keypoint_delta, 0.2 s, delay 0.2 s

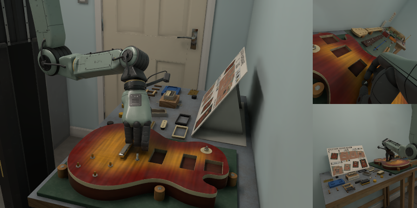R -14 439 713, 9 100 0, 1 0 -100, 10, tips 22 36 128, 25 76 130, 8 54 86, -14 50 77. Base. Camera 498, 2 39 92, 100 -5 0

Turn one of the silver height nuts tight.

R500500500500500490499500509t488507500i511492500m500500500r500500499 B500500500
